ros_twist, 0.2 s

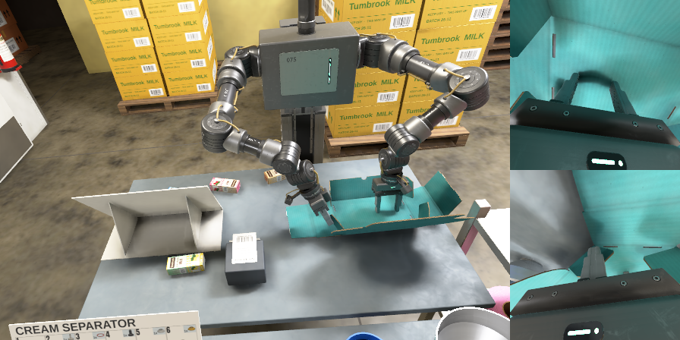R 559 21 836, 23 44 -87, -96 -5 -28, 0. L 481 243 796, 18 1 -98, 3 -100 0, 58. Base. Camera 1298 -146 1685, -77 -7 -63, -1 100 -9

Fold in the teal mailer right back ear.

right_twist: {linear: {x: -0.036, y: 0.134, z: 0.027}, angular: {x: -0.08, y: -0.13, z: -0.04}}
right_gripper: {position: 0.000}
left_twist: {linear: {x: 0.000, y: 0.000, z: 0.000}, angular: {x: 0.00, y: 0.00, z: 0.00}}
left_gripper: {position: 0.059}
cmd_vel: {linear: {x: 0.000, y: 0.000}, angular: {z: 0.00}}
